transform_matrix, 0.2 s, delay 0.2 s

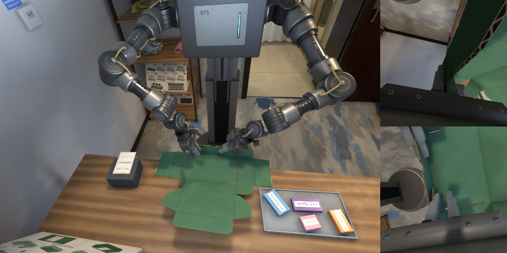R 484 -79 57, 0 36 -93, 100 0 0, 14. L 458 30 46, 0 -67 -74, 100 0 0, 3. Base. Camera 1038 55 817, -67 -18 -72, -16 98 -10
right matrix: -0.004 1.000 0.003 0.484 0.932 0.003 0.363 -0.079 0.363 0.004 -0.932 0.057; gripper: 0.014
left matrix: 0.004 1.000 -0.002 0.458 0.740 -0.004 -0.672 0.030 -0.672 0.002 -0.740 0.046; gripper: 0.003
base: 0.000 0.000 0.000

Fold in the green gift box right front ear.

right matrix: -0.003 1.000 0.000 0.480 0.939 0.003 0.345 -0.095 0.345 0.001 -0.939 0.096; gripper: 0.028
left matrix: -0.005 1.000 0.001 0.460 0.743 0.004 -0.670 0.030 -0.670 -0.002 -0.743 0.046; gripper: 0.000
